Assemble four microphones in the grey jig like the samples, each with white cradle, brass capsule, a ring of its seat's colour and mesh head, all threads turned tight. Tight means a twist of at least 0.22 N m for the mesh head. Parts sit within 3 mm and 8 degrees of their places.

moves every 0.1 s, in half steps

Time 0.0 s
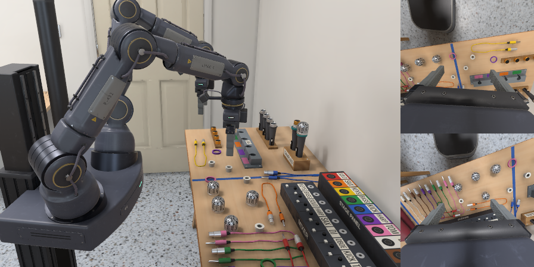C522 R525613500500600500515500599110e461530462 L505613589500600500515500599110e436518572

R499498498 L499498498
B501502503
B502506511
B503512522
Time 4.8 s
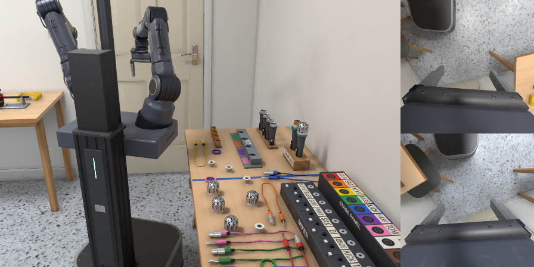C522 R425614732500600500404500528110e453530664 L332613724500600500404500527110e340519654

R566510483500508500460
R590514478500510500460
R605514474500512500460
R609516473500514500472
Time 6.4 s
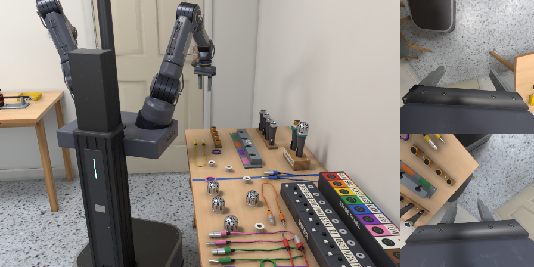C522 R512628713499600500421500561049e490525652 L332613724500600500404500527110e340519654

R611518475500514500500
R609518473500514498500
R607516474500514498500
R607514474500512498500
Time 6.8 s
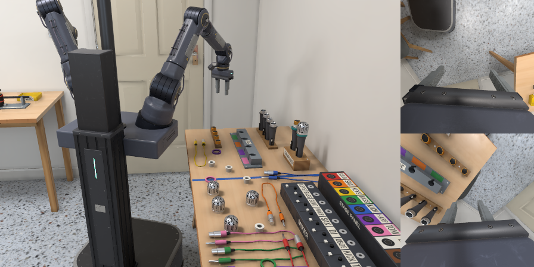C522 R535632708500600500427500569049e498530653 L332613724500600500404500527110e340519654

R607516474500512500500
R607516474500514500500
R609518473500514500500
R609518473502514499500
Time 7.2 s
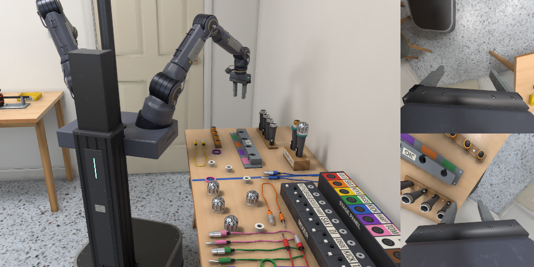C522 R558635703499600499434500575049e508537655 L332613724500600500404500527110e340519654

R607516474502512499500
R607516474500512500500
R603520475500514500500
R596524478500512498500
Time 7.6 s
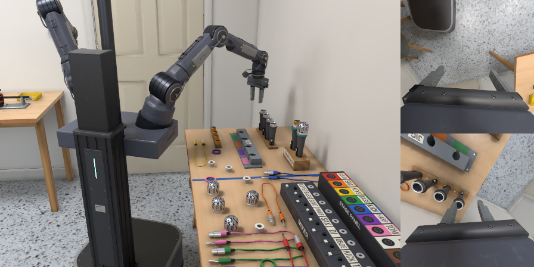C522 R580640698499600500442500581049e520549657 L333612724500600500404500527110e340519654

R568524483500508498500
R535524490500506500500
R514514495
hold
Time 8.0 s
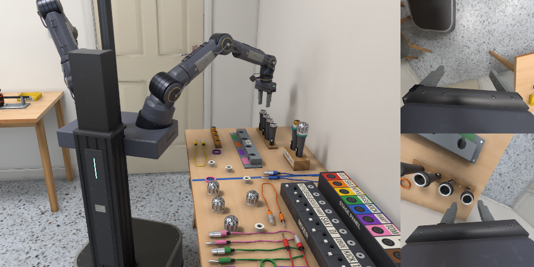C522 R588644697499600500444500583049e526558658 L333612724500600500404500527110e340519654

hold
hold
R498498500
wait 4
R497496497
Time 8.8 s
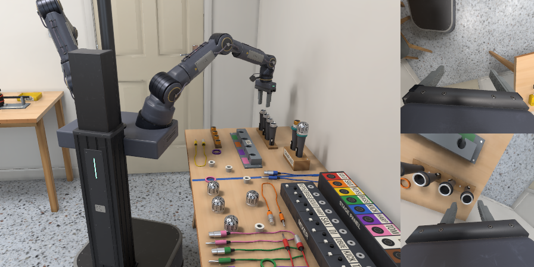C522 R587644697499600500444500583049e525557658 L333612724500600500404500527110e340519654

hold
hold
hold
R499506498
R497518495
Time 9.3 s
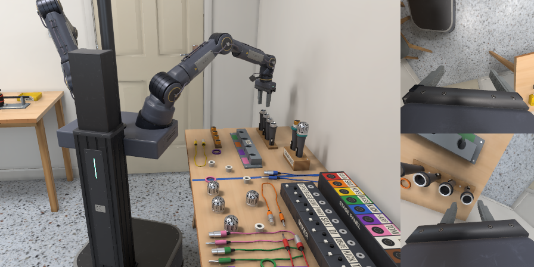C522 R587644697499600500444500583049e525557658 L333612724500600500404500527110e340519654

R497532495
R497540495
R497536497
R499524498500500498500
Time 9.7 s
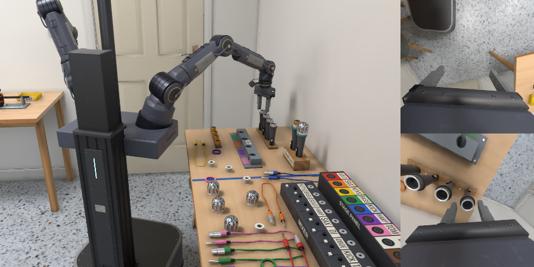C522 R587651696499600500444500583049e526560659 L333612724500600500404500527110e340519654

R500510500
hold
R499498498
R499498498500500500470
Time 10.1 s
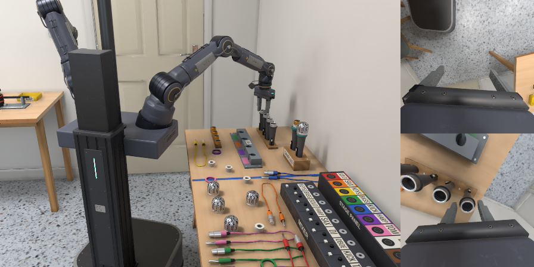C522 R587653696500600500444500583049e527560659 L333612724500600500404500527110e340519654

hold
hold
hold
hold
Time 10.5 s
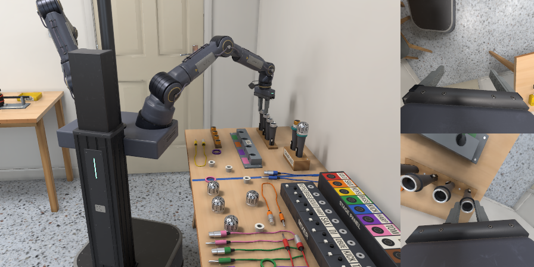C522 R587653696500600500444500583032e527560659 L333612724500600500404500527110e340519654

hold
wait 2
R499482498
R499462498
R495430497
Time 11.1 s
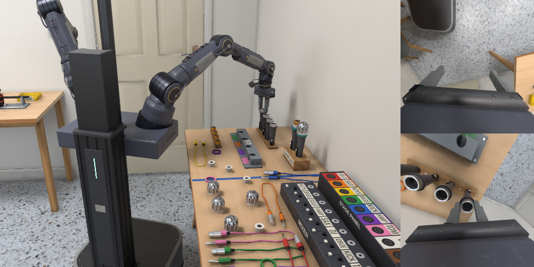C522 R587650696500600500444500583032e526559658 L333612724500600500404500527110e340519654

R486408490
R460418472
R432448451e449414463
R414476438e444414458
